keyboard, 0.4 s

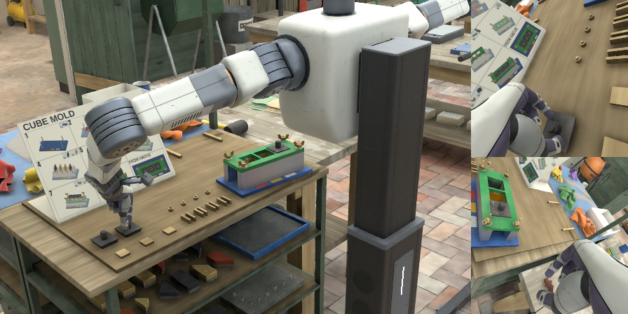R 285 659 1898, 0 100 0, -99 0 11, 11, tips 15 29 125, 15 66 126, 7 44 74, -10 40 66, -21 39 60. L -326 819 1417, 0 100 0, -2 0 -100, 17, tips 15 -24 124, 15 -70 125, 6 -43 74, -10 -40 66, -22 -39 59. Base. Camera 861, -2 41 91, 100 4 0

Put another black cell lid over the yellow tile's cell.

L> f1 x6 thumb 1 -4 0 index 0 4 0
